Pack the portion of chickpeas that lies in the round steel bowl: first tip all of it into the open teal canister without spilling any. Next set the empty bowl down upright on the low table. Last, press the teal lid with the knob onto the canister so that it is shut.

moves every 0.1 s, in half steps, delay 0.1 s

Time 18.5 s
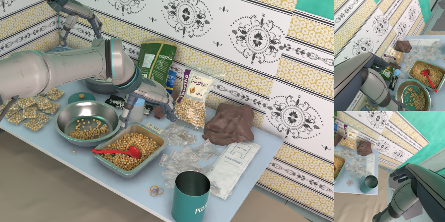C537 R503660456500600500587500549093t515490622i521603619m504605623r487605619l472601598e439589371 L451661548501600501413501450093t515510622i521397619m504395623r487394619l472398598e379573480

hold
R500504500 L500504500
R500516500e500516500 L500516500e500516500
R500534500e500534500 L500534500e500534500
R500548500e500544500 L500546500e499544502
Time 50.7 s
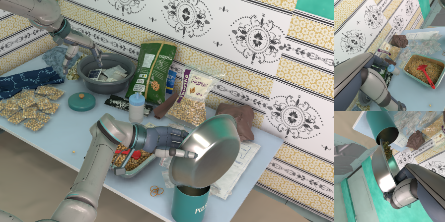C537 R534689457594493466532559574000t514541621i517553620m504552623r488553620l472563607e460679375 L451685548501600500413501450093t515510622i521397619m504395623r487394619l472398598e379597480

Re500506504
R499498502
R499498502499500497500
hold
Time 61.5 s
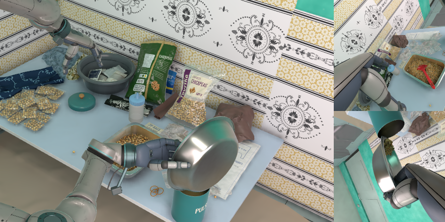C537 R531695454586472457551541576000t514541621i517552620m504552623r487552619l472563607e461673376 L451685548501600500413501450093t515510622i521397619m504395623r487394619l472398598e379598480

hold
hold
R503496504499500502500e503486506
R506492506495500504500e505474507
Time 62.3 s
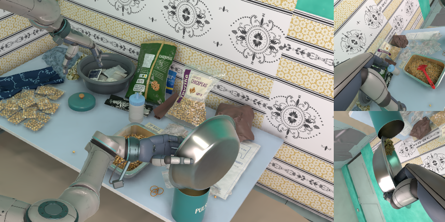C537 R533693456588476459548549573000t514541621i517553620m504552623r487552619l472563607e462668378 L451685548501600500413501450093t515510622i521397619m504395623r487394619l472398598e379597481

R514484512489500512500
R513484514490500510500
R513486514490500510500
R513486514489500512500
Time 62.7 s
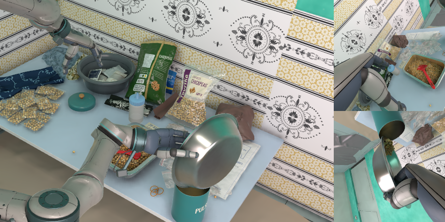C537 R536690459590481461543560568000t514541621i517553620m504552623r487552619l472563607e463664381 L451685548501600501413501450093t515510622i521397619m504395623r487394619l472398598e379598480

R513484514489500512500
R512486516491498513500
R513488514492498511500
R512490511491500509500
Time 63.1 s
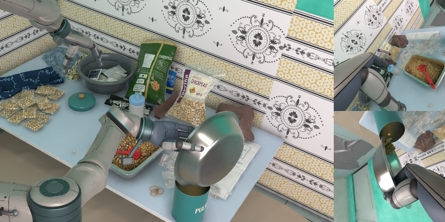C537 R539687462592486463536569563000t514541621i517553620m504552623r487552619l472563607e464660385 L451685548501600501413501450093t515510622i521397619m504395623r487394619l472398598e379598480

R510492510493500508500
R507492508494500506500
R504494505
hold
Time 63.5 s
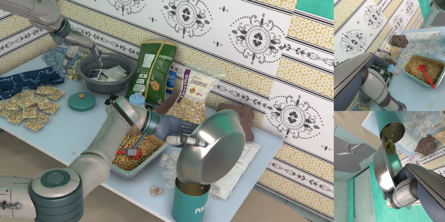C537 R541686464592490463532574559000t514541621i517553620m504552623r487552619l472563607e464658389 L451685548501600501413501450093t515510622i521397619m504395623r487394619l472398598e379598480

hold
hold
hold
R500498500500500500500t502537476m502480487r501497499
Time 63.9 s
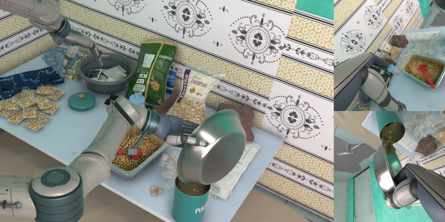C537 R541686464592490463532574559000t514541621i517553620m504552623r487552619l472563607e464658389 L451685548501600500413501450093t515510622i521397619m504395623r487394619l472398598e379598480

hold
hold
hold
hold
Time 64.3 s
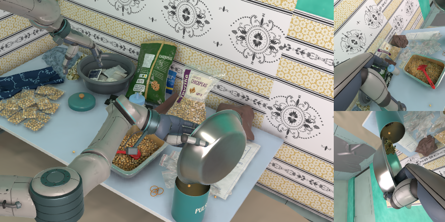C537 R541686464592490463532575558000t514541621i517553620m504552623r487552619l472563607e464658389 L451685548501600500413501450093t515510622i521397619m504395623r487394619l472398598e379598480

hold
hold
hold
hold
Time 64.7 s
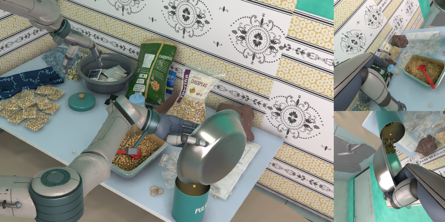C537 R541686464592490463532575558000t514541621i517553620m504552623r487552619l472563607e464658389 L451685548501600500413501450093t515510622i521397619m504395623r487394619l472398598e379598480

hold
hold
hold
hold
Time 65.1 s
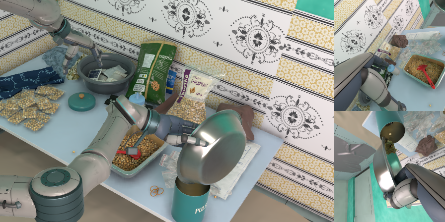C537 R541686464592490463532575558000t514541621i517553620m504552623r487552619l472563607e464658389 L451685548501600500413501450093t515510622i521397619m504395623r487394619l472398598e379598480

hold
hold
hold
hold
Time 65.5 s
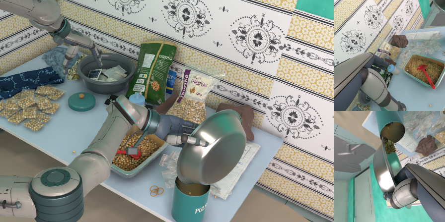C537 R541686464592490463532575558000t514541621i517553620m504552623r487552619l472563607e464658389 L451685548501600500413501450093t515510622i521397619m504395623r487394619l472398598e379598480

hold
hold
hold
hold
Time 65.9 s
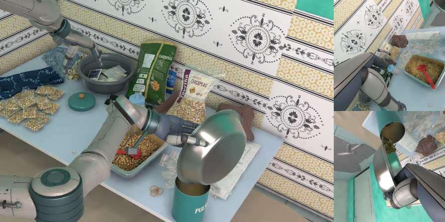C537 R541686464592490463532575558000t514541621i517553620m504552623r487552619l472563607e464658389 L451685548501600500413501450093t515510622i521397619m504395623r487394619l472398598e379598480

hold
hold
hold
hold
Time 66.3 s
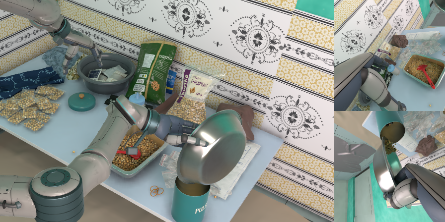C537 R541686464592490463532575558000t514541621i517553620m504552623r487552619l472563607e464658389 L451685548501600500413501450093t515510622i521397619m504395623r487394619l472398598e379598480

hold
hold
hold
hold
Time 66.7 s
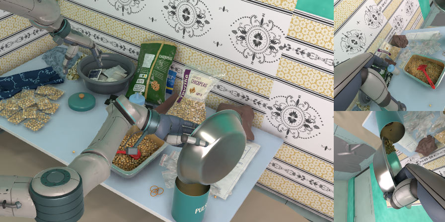C537 R541686464592490463532575558000t514541621i517553620m504552623r487552619l472563607e464658389 L451685548501600500413501450093t515510622i521397619m504395623r487394619l472398598e379598480

hold
hold
hold
hold
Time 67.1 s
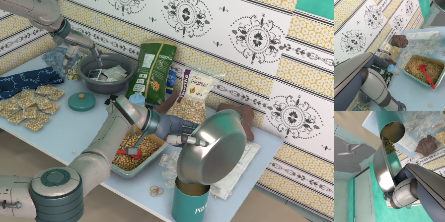C537 R541686464592490463532575558000t514541621i517553620m504552623r487552619l472563607e464658389 L451685548501600500413501450093t515510622i521397619m504395623r487394619l472398598e379598480

hold
R495502497
R490502493502500496500
R486502492503500495500
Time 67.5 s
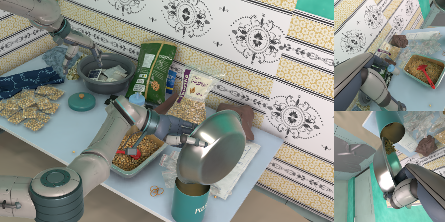C537 R540686464592489463532574559000t514541621i517553620m504552623r487552619l472563607e464658388 L451685548501600500413501450093t515510622i521397619m504395623r487394619l472398598e379598480

R485502494501500494500e500512491
R482504495499500493500
R481504494500500491500
R481502497499500490500
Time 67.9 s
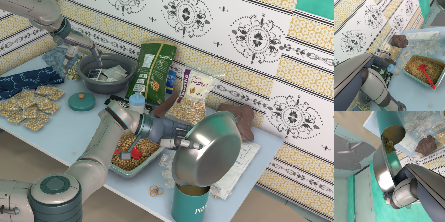C537 R537687462592486463535573559000t514541621i517553620m504552623r487552619l472563607e464660386 L451685548501600500413501450093t515510622i521397619m504395623r487394619l472398598e379598480

R484502500496500491500
R486502504495500493500
R489500508495500493500
R493500510495502493500
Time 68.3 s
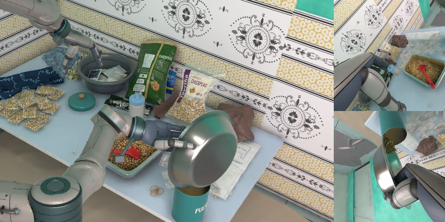C537 R533687463591479464539573557000t514541621i517553620m504552623r487552619l472563607e464661386 L451685548501600500413501450093t515510622i521397619m504395623r487394619l472398598e379598480

R492500511495500493500
R492500511493500492500
R490498510492500493500
R492500511492500493500
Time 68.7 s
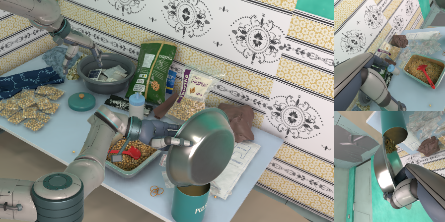C537 R531687465590473465543573553000t514541621i517553620m504552623r487552619l472563607e464661389 L451685548501600501413501450093t515510622i521397619m504395623r487394619l472398598e379598480

R491500513493500492500
R490500510493500492500
R490500510494500494500
R492500511494500494500
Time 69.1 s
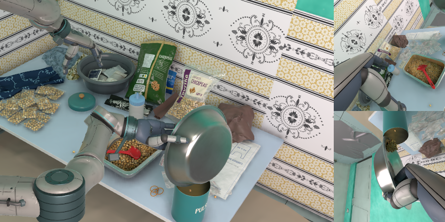C537 R529687468588466467546574549000t514541621i517553620m504552623r487551619l472563607e464662392 L451685548501600501413501450093t515510622i521397619m504395623r487394619l472398598e379598480

R492502511493500492500
R493502510493500492500e502510513
R493502508494500494500e499512506
R492502507494500494500
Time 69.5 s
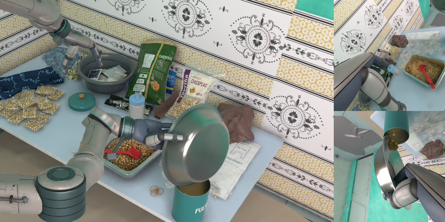C537 R527688470587460469550575544000t514541621i517553620m504552623r487551619l472563607e464663395 L451685548501600501413501450093t515510622i521397619m504395623r487394619l472398598e379598480

R491502509494500494500
R493502510496500495500
R493500508496500495500
R494500506496500495500
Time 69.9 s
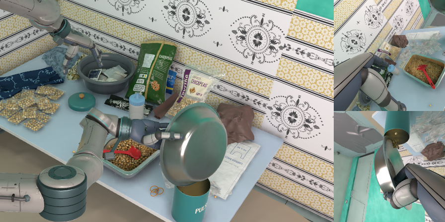C537 R526688472585456471552575541000t514541621i517553620m504552623r487551619l472563607e464664398 L451685548501600500413501450093t515510622i521397619m504395623r487394619l472398598e379598480

R497502505497500496500
hold
hold
Rt502538475i502483493m502481488
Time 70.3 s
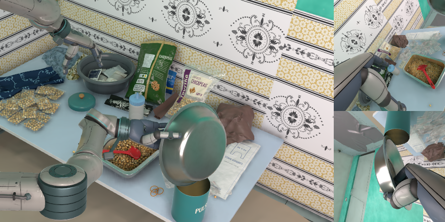C537 R525688473585455472553575540000t514541621i517553620m504552623r487551619l472563607e464664399 L451685548501600500413501450093t515510622i521397619m504395623r487394619l472398598e379598480

hold
Ri501484493
Ri499489495
Rt502539474i498492497r501496498
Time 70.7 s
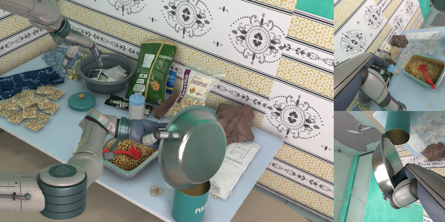C537 R525688473585455472553575540000t515540622i523553621m504552623r487552619l472563607e464664399 L451685548501600501413501450093t515510622i521397619m504395623r487394619l472398598e379598480

R498498499
R501494498504500502500i499487495
R503488495509498505500t502537475i499485494r500498499
R504480493517498511500
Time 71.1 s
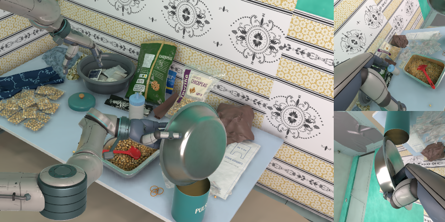C537 R525688473585457471552575541000t515541621i522555621m504553623r487551619l472563607e464664398 L451685548501600500413501450093t515510622i521397619m504395623r487394619l472398598e379598480

R502476492522496519500i498488495
R498476495526496523500
R494480499528496524500e499488472
R490484506528494524500i499485494r501498499e499492477
